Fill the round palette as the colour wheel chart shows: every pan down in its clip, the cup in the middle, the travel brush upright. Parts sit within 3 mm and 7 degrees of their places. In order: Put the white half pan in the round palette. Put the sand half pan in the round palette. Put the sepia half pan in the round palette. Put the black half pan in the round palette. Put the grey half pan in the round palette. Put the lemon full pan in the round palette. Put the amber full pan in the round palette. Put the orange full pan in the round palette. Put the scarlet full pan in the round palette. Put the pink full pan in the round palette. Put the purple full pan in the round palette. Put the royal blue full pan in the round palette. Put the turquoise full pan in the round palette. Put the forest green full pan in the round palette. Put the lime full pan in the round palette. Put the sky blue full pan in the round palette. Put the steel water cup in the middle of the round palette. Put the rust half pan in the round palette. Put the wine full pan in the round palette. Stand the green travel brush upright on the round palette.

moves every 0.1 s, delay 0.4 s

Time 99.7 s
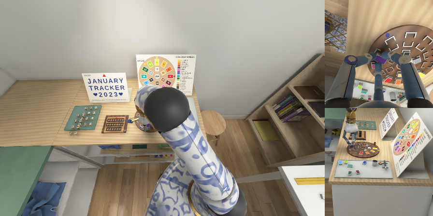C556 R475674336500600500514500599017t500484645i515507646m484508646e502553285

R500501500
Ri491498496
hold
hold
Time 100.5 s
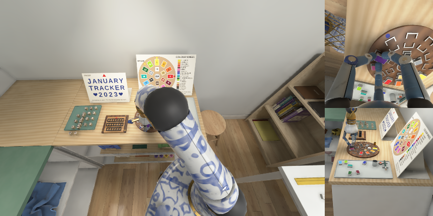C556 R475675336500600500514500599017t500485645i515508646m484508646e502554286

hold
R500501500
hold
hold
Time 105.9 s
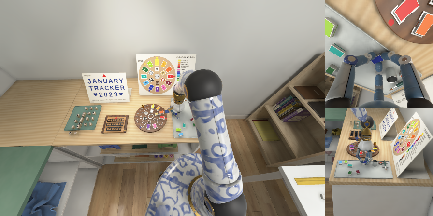C556 R523680362501600500485500599018t500483646i513507645m484510646e526558306

R471484489499479500500
R461490485499474500500
R452495483500470500500
R447498481500467501500e481498490
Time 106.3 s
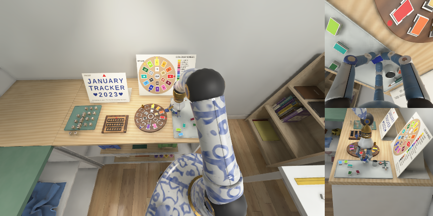C556 R522675362500600500481500598018t500483646i514508645m484510646e526555304

R444499480499467501500t500505498i496498498m505494496e480501491
R445500480499467500500m506494496e482502493
R445500480500467500500t500506498i495498498
R447500480500468501500
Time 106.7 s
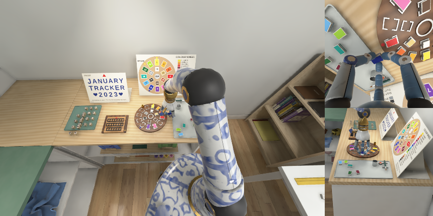C556 R507670356501600500448500585018t500483646i514508645m484510646e523552299

R452501482500471501500i496498498
R461503485500476501500
R472505490500483501500
R482507494500489500500t500504498i499499500m504495498
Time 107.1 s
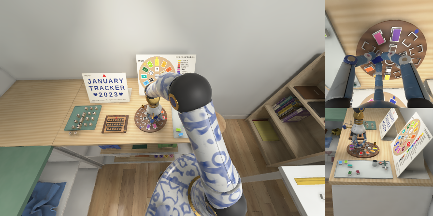C556 R484670347501600500414501552018t500483646i513508645m484509645e514553296

R491507496500494500500
R497506498
R500504500
R501503501
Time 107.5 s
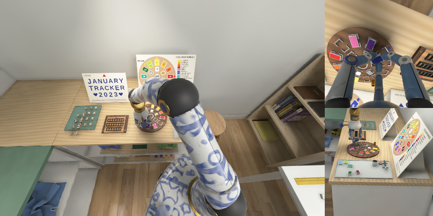C556 R467672341500600500402500519018t500483646i513508645m484509646e509556295

R501502500
R501502500
R500502500
hold
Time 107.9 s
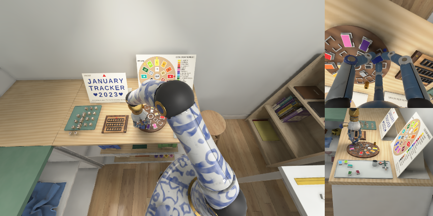C556 R465674340500600500401500513018t500483646i514508646m484509646e507558296

hold
R500500500
hold
hold
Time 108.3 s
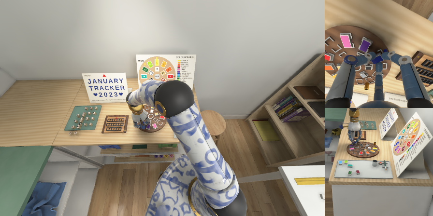C556 R465675340500600500401500513018t500483646i514508646m484509646e507558296

hold
R500502499
R500504498500499500500
R500505498
R501504499
hold
R500501500
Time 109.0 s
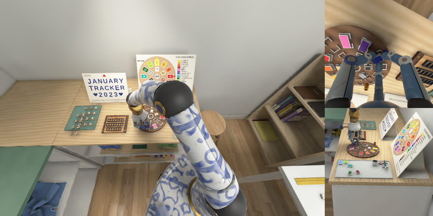C556 R465676340500600500401500513018t500483646i514508646m484509646e507558296

hold
hold
Ri500498499
hold
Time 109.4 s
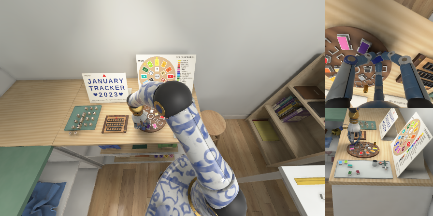C556 R465677339500600500401500513018t500483646i514508646m484509646e506559297

hold
R500500500500499500500t500502499i499500500m502498499
Rt500501500m499500500
Rt500499500i500501500
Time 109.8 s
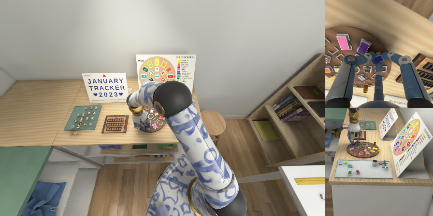C556 R465678340500600500401500513018t500483646i514508645m484509646e506559297

Rt500498500i502501500m498501500
R501499500i503502500m498501500
R501497500t500498499m498501500
R500492500t500498500i502501500
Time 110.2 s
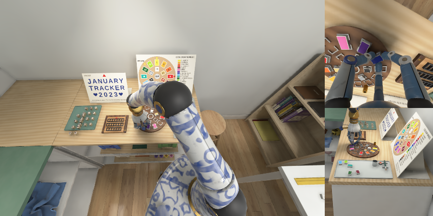C556 R465678340500600500401500512020t500482646i514508646m483509646e506559297

R502489500500501500500t500498500i503502500
R513489500500503500500i503502501m499501501
R527492500500506500500
R540495501500508500500t500499501
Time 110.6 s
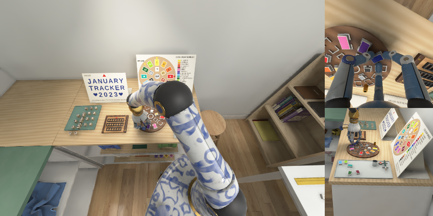C556 R465677340500600500401500512025t500479646i516509646m481510646e506559297

R549498502500510500500
R557499502499512500500t500499500
R562499501499513500500
R564499501500513499500
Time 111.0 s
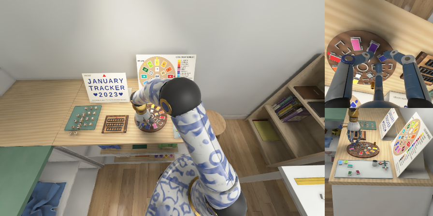C556 R472673340500600500402500518029t500478646i519511646m480511647e510555295

R564500501500512499500
R564500501499512499500e525492499
R563500502499513500500e525494499
R554501502500511500500
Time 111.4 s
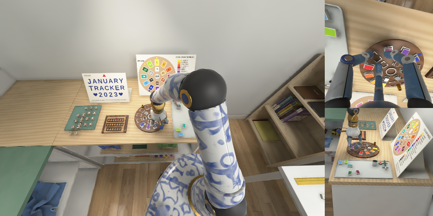C556 R496673341499600500406499534030t500477646i519511646m480511647e521549294

R545503501500509499500
R532506500500506499500
R521508501500505499500
R510506501
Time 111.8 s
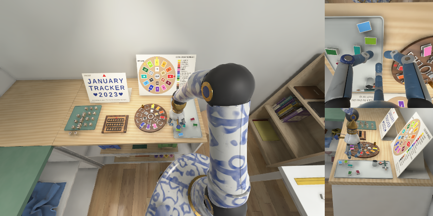C556 R523673342499600500414499551030t500477646i519511646m480511647e533545294

R503504500
hold
hold
R500500500
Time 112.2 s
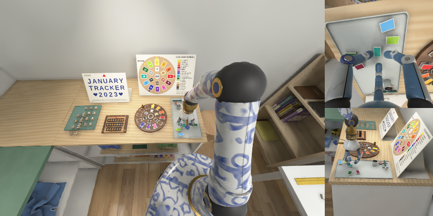C556 R535675342500600500419500558030t500477646i519511646m480511647e539545296

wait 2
R501505500
R501509500
R501509501
R500506500
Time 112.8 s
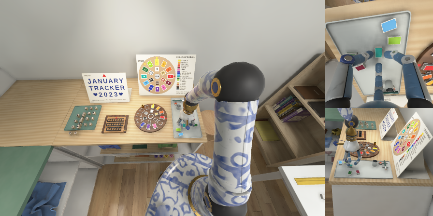C556 R535676342500600500419500558030t500477646i519511646m480511647e539546296

R500503500
hold
R500500500
hold
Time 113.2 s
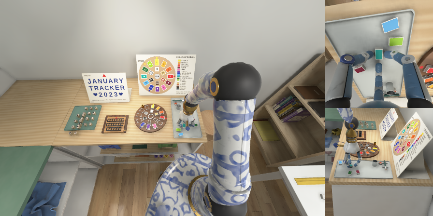C556 R535679342500600500419500558030t500477646i519511646m480511647e539547298

Rt500502500i498499500m503499500
Rt500504500i496498500m505498500
Rt500504500m505497500
Rt500504500i496498500m505497500
Rt500505500i496498500
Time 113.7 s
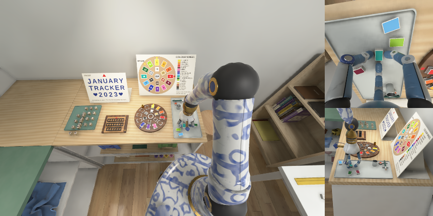C556 R535680342500600500419500558030t500477646i519511646m480511647e539548299

Rt500502499i497498498m503498498
Rt500504497i493495496m506496496
Rt500506497i492494495m508496495
R500499500t500504498i496496497m504498498
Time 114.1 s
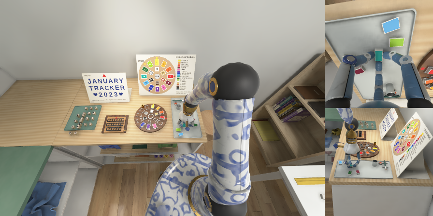C556 R535680342500600500419500558020t500481647i516510647m486508647e539548299

R500493500i496496498m503499499
R499486500
R492482502500494501500
R482481504500486500500
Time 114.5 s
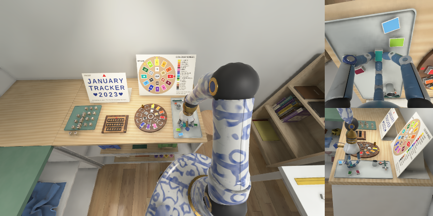C556 R535680342500600500419500558017t500482646i515509646m488507645e539548299

R467485508500478500500
R455490511500473500500
R445496514499469500500
R441499515500468500500
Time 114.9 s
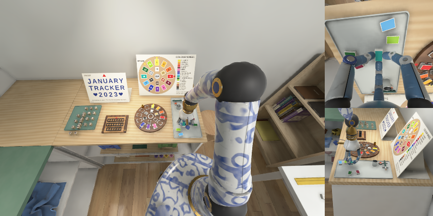C556 R533674343500600500415500553018t500482646i515509646m487507646e539545296

R439500515500467501500i495495497
R438500514500466501500t500505498i494495497m504498498
R439500515500467501500i493494496m505497498e476520513
R438500515501467501500t500506498
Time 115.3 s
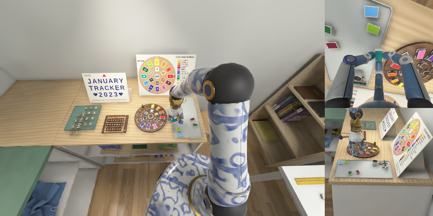C556 R513670347500600500401500516018t500482646i515509646m487507646e534546296

R438500515501467501500
R439500515501467501500
R446501513501471501500t500506497
R457502510501476501500
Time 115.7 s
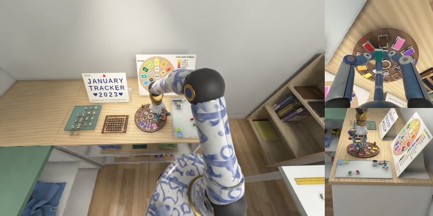C556 R488670353500600499405500468017t500482646i515509646m488507645e525554302

R468504507501483501500
R479505506500489500500
R489506503500494500500
R497506501t500504498i496495497m501499499
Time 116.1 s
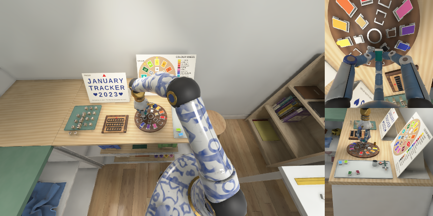C556 R464670358500600499428500431017t500482646i515509646m488507646e515565308

R500505500501500501500
R501503500
R501502500
R500502500
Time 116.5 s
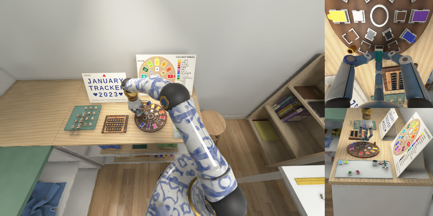C556 R456673360501600499439500421017t500482646i515509646m488507646e509574310

R500502500
hold
hold
R500500500
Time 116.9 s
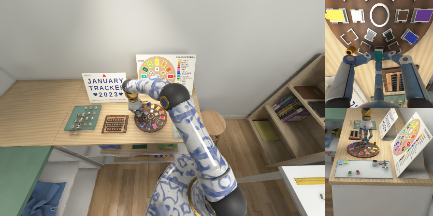C556 R456674360500600500439500421018t500482646i515509645m487507646e509574310

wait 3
R500502499
R499505499500499500500
R499506499
R499505499
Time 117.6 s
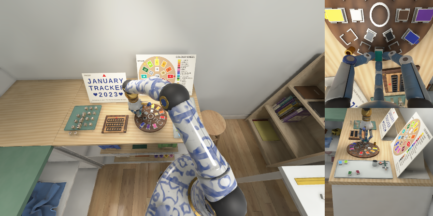C556 R456675360500600500439500421018t500482646i515509645m487507646e509574311

R500503499
R501502500
hold
R500501500
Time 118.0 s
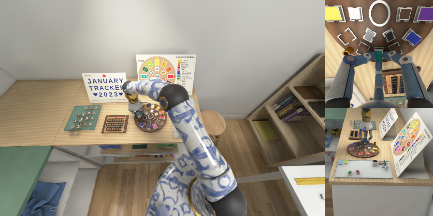C556 R456677360500600500439500420018t500482646i515509645m487507646e509575311

hold
hold
Rt500502499i498498499m501500500
Rt500501500i499500500m500500501
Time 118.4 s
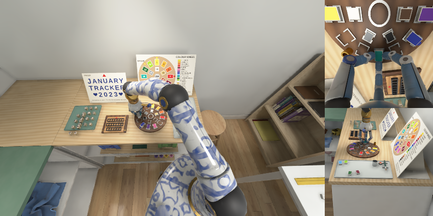C556 R456677360500600500439500420018t500482646i515509645m487507645e509576311

Rt500499500i501501500m499500500
Rt500498500i502501500m498501500
R500499500i503501500
R500497500t500498500i502501500m498501500
R500492500t500499500m498501500
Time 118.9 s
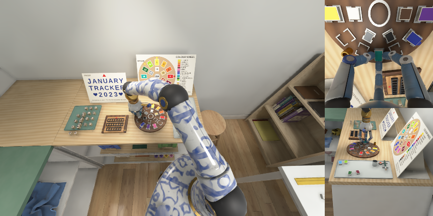C556 R456677360500600500439500420019t500481646i515509645m487507646e508576311

R502488500500501500500i501501500m496502500
R512487498500508500500t500499500i502501501m496503500
R525488495500516500500
R539492492500525500500m498501501
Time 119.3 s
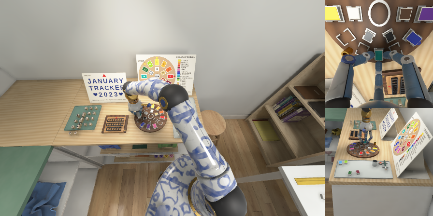C556 R456677360500600500439500420023t500479646i518510645m485508646e509575311

R549495490500532500500t500499501m499501501
R558498489499537500500
R562499487499538500500
R564499487499539499500
